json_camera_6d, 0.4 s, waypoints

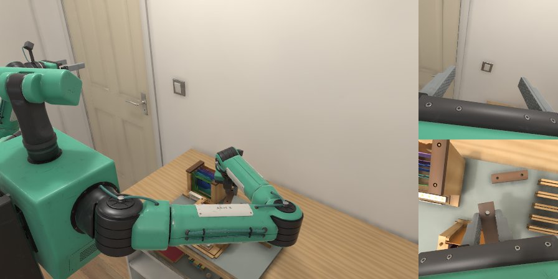R 90 208 1312, 11 67 73, 95 15 -28, 25. L -540 -298 1282, 58 -35 73, 81 24 -53, 110. Base. Camera 1009, -1 -86 -50
{"right": {"position": [0.090, 0.208, 1.312], "rotation": [0.297, -0.724, 0.622, 0.949, 0.150, -0.277], "gripper": 0.025}, "left": {"position": [-0.540, -0.298, 1.282], "rotation": [-0.016, -0.905, -0.425, 0.811, 0.237, -0.535], "gripper": 0.110}, "base": [0.000, 0.000, 0.000]}

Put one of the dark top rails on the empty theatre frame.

{"right": {"position": [0.001, 0.217, 1.304], "rotation": [0.505, -0.677, 0.536, 0.844, 0.257, -0.471], "gripper": 0.014}, "left": {"position": [-0.541, -0.298, 1.282], "rotation": [-0.016, -0.905, -0.426, 0.811, 0.237, -0.535], "gripper": 0.110}, "base": [0.000, 0.000, 0.000]}
